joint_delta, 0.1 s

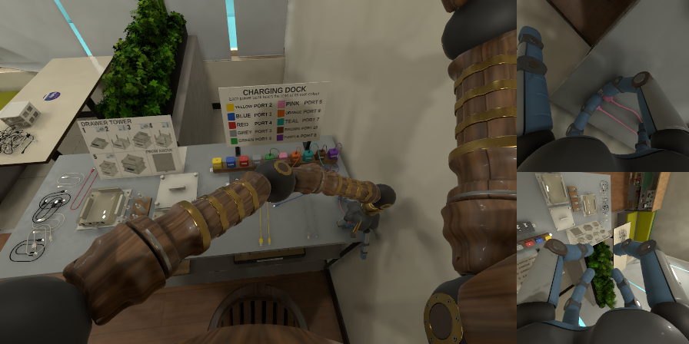R joints 22 103 -53 88 116 -83 33, 620 125 811, 0 71 -71, 71 50 50, 56, tips 0 -38 179, 38 0 179, 0 38 179, -38 0 179. L joints -37 69 -103 48 81 -66 6, 447 -415 2, 1 0 -100, -13 99 0, 9, tips 0 14 163, 130 0 170, 1 -14 163, -138 0 164. Torso joints 512. Base. Head 0 54. Camera 111 -4 886, 58 0 -81, 0 -100 0

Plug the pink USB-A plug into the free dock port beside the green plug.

R500500500500500500500499t500500500i500500500m500501500r500500500 L499499503497505499496491t500491493i496500502m499513489r507500505 B500500500 E500500
